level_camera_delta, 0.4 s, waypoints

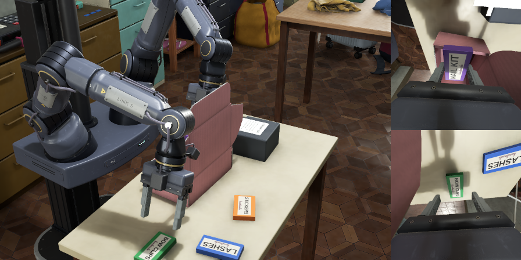R -94 732 874, -19 93 -31, 85 0 -52, 78. L 4 694 1212, -19 92 -33, 87 0 -50, 53. Base. Camera 1594, -1 50 87, 100 2 0

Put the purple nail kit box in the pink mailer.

R500500500 L456501436500509500498 B500500500
